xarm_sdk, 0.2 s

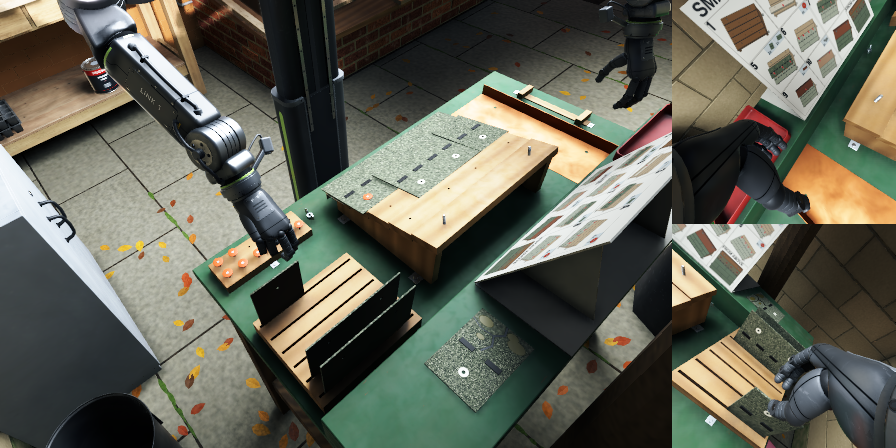R 449 -479 1028, -1 1 -100, 100 0 -1, 20, tips 12 23 104, 20 56 105, 6 56 105, -8 34 55, -18 33 50. L 616 279 1037, -34 0 -94, -88 34 32, 60, tips 12 -3 105, 18 -75 105, 3 -76 105, -10 -76 102, -23 -76 91. Base. Camera 892 -677 1625, -53 38 -76, 65 75 -8
right.set_servo_cartesian([449.2, -478.5, 1028.0, -179.6, -0.7, 90.1])
right.set_gripper_position(214)
right.move_thumb(12.4, 23.1, 104.1)
right.move_index(20.2, 55.9, 105.5)
right.move_middle(5.6, 55.9, 105.3)
right.move_ring(-8.5, 34.1, 55.3)
right.move_little(-17.6, 32.9, 50.3)
left.set_servo_cartesian([615.8, 278.8, 1036.8, 161.1, -6.5, -109.0])
left.set_gripper_position(634)
left.move_thumb(12.4, -2.8, 104.8)
left.move_index(17.7, -75.3, 105.3)
left.move_middle(3.5, -75.7, 105.1)
left.move_ring(-10.4, -76.4, 102.1)
left.move_little(-22.8, -76.5, 91.2)
base.move(0.0, 0.0, 0.0)

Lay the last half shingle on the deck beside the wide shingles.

right.set_servo_cartesian([454.5, -512.5, 1009.8, -179.8, -0.2, 90.0])
right.move_thumb(12.5, 22.9, 104.1)
right.move_index(20.2, 56.0, 105.4)
right.move_middle(5.5, 56.0, 105.3)
right.move_ring(-8.5, 34.1, 54.7)
right.move_little(-17.3, 32.9, 50.5)
left.set_servo_cartesian([616.1, 278.7, 1036.7, 161.1, -6.5, -109.0])
left.set_gripper_position(633)
left.move_thumb(12.6, -3.5, 104.7)
left.move_index(17.7, -75.5, 105.3)
left.move_middle(3.5, -75.8, 105.2)
left.move_ring(-10.4, -76.2, 102.1)
left.move_little(-23.1, -77.9, 91.3)
base.move(0.0, -0.1, 0.0)
